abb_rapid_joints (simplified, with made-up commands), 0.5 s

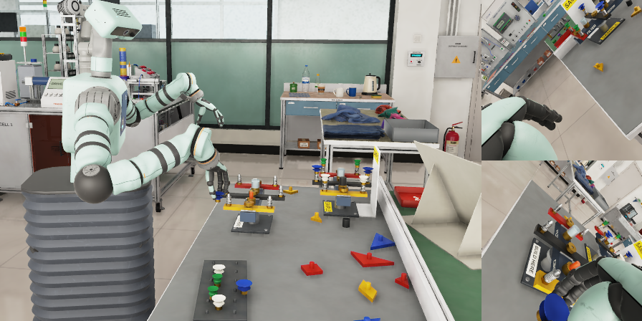R joints 3 63 5 127 101 -82 6, 375 -299 955, 5 0 -100, 65 76 3, 18, tips 13 22 104, 20 53 105, 5 52 105. L joints 5 63 24 122 102 -105 45, 400 411 1039, 0 0 -100, -98 17 0, 81, tips 13 10 103, 18 -89 104, 3 -90 105. Torso joints 275. Base. Camera 252 -1683 1382, 13 96 -23, 99 -13 1
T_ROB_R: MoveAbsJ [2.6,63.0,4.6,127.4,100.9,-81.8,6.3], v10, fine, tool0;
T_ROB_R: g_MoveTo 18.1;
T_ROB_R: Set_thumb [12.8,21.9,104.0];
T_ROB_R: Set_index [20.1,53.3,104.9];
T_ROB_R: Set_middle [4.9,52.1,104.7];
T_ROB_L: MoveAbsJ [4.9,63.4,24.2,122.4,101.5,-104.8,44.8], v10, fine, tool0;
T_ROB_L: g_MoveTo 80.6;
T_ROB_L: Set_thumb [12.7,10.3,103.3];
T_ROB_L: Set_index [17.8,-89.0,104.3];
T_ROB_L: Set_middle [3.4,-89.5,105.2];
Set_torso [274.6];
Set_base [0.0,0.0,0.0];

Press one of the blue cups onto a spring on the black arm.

T_ROB_R: MoveAbsJ [25.3,56.9,-16.9,134.9,89.7,-88.3,30.2], v300, fine, tool0;
T_ROB_R: g_MoveTo 1.7;
T_ROB_R: Set_thumb [14.6,35.7,100.4];
T_ROB_R: Set_index [19.0,46.1,103.0];
T_ROB_R: Set_middle [4.6,44.6,101.9];
T_ROB_L: MoveAbsJ [4.9,63.4,24.3,122.4,101.6,-104.8,44.8], v10, fine, tool0;
Set_base [-0.1,-0.1,0.0];
